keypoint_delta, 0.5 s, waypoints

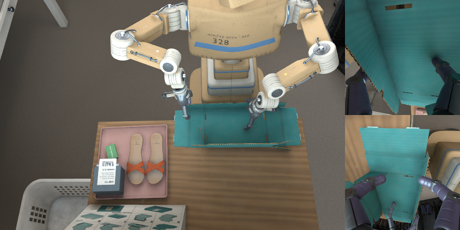R -73 1310 633, 17 97 -16, 5 15 99, 58, tips 0 -38 137, 0 37 137. L 183 1386 632, -25 95 18, -8 17 -98, 102, tips 0 65 146, 0 -54 148. Base. Camera 2155, -10 90 42, 99 11 0

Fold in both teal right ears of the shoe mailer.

R502558526500503510499498502t500501500i500500500 L500507500503500521501496497t500493501i500496498 B500500500
